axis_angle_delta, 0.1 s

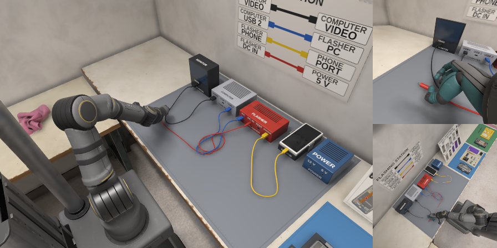R 399 338 37, -3 57 -82, 100 6 0, 11, tips 14 23 91, 14 56 92, 6 36 62. Base. Camera 82 -457 796, 35 62 -70, 81 -58 -11

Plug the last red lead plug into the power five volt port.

position: 0.2 1.3 -2.8; rotation: 0.90 -0.41 -0.12 0.1; gripper: 1.1; thumb: 0.0 0.0 0.0; index: 0.0 -0.1 0.0; middle: 0.0 0.0 0.0
base: 0.0 0.0 0.0
